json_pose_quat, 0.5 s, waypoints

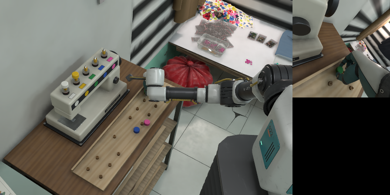R 355 -591 29, 0 0 -100, 4 -100 0, 10, tips 15 29 124, 15 64 125, 6 43 70, -10 40 62, -21 39 56. Base. Camera 439 495 1207, -5 -66 -75, -100 0 7
{"arm": {"position": [0.355, -0.591, 0.029], "rotation": [0.001, 1.000, 0.020, 0.001], "gripper": 0.010, "thumb": [0.015, 0.029, 0.124], "index": [0.015, 0.064, 0.125], "middle": [0.006, 0.043, 0.070], "ring": [-0.010, 0.040, 0.062], "little": [-0.021, 0.039, 0.056]}, "base": [0.000, 0.000, 0.000]}

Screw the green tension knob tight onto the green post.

{"arm": {"position": [0.356, -0.590, 0.049], "gripper": 0.000, "thumb": [0.016, 0.044, 0.119], "index": [0.017, 0.050, 0.120], "middle": [0.006, 0.043, 0.064], "ring": [-0.010, 0.041, 0.057], "little": [-0.021, 0.041, 0.052]}}
